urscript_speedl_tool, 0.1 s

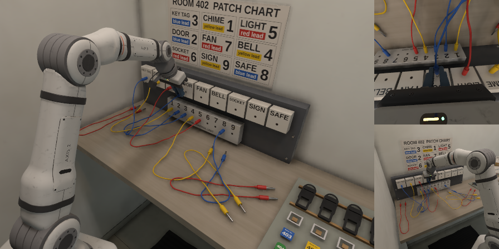R -21 433 931, 31 86 39, -78 0 62, 13. Camera 608, 1 53 85, 100 -2 0

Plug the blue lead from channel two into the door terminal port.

speedl(in_tool([-0.020, 0.000, 0.010, 0.00, 0.00, 0.00]), a=5)
rq_move(255)
